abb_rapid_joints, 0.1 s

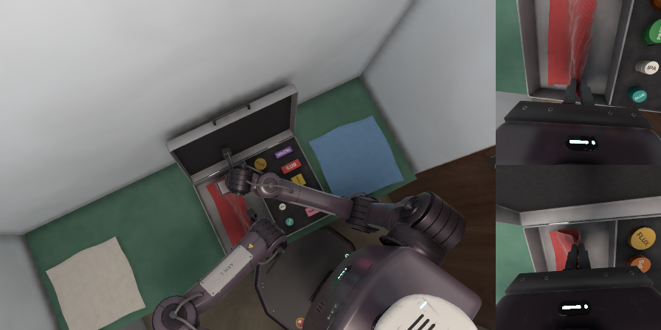R joints 7 1 -21 95 -6 -89 55, 501 -85 873, 20 1 -98, -45 -89 -10, 2. L joints 77 9 -114 107 -71 -31 160, 332 0 872, 20 1 -98, -46 -88 -10, 8. Torso joints 826. Base. Camera 356 16 2110, 11 -14 -98, -80 -60 0
T_ROB_R: MoveAbsJ [7.0,1.4,-21.1,94.8,-6.1,-89.5,54.7], vmax, fine, tool0;
T_ROB_R: g_MoveTo 1.9;
T_ROB_L: MoveAbsJ [77.0,9.0,-113.7,107.2,-71.3,-31.2,160.4], vmax, fine, tool0;
T_ROB_L: g_MoveTo 7.9;
Set_torso [826.2];
Set_base [0.0,0.0,0.0];

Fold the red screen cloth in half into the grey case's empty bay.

T_ROB_R: MoveAbsJ [5.4,1.9,-20.0,95.0,-6.4,-87.8,53.9], vmax, fine, tool0;
T_ROB_R: g_MoveTo 0.1;
T_ROB_L: MoveAbsJ [75.6,7.1,-114.3,105.1,-70.8,-32.1,160.5], vmax, fine, tool0;
T_ROB_L: g_MoveTo 4.5;
Set_base [0.0,0.1,0.0];
